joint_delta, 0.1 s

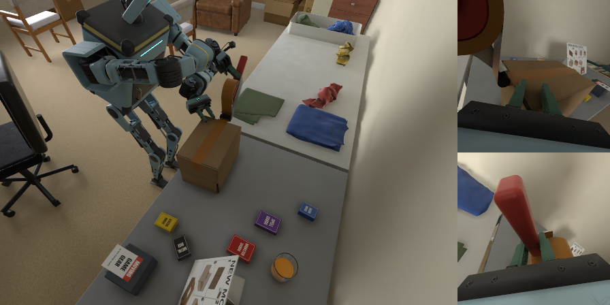R joints 120 -5 -97 86 28 -111 43, 588 33 325, 88 -39 -27, 2 -53 85, 22. L joints 73 5 -75 103 -15 -59 64, 525 -156 205, 83 -54 -17, -54 -84 1, 31. Torso joints 441. Base. Camera 892 -832 905, -23 59 -78, 92 39 3

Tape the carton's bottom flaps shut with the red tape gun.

R500499481501497497494478 L501500498494516498497500 B500500500
